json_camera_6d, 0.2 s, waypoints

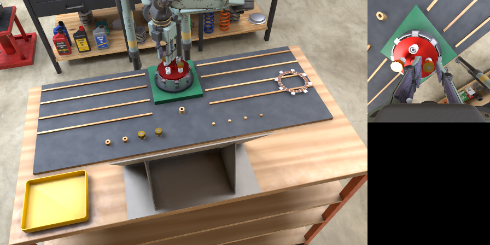R -70 -251 1191, 3 61 79, -84 -41 35, 31. Base. Camera 926, -3 -61 -79
{"arm": {"position": [-0.070, -0.251, 1.191], "rotation": [-0.535, 0.679, -0.503, -0.844, -0.409, 0.346], "gripper": 0.031}, "base": [0.000, 0.000, 0.000]}

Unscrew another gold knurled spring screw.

{"arm": {"position": [-0.070, -0.251, 1.191], "rotation": [-0.535, 0.679, -0.503, -0.844, -0.409, 0.346], "gripper": 0.012}, "base": [0.000, 0.000, 0.000]}
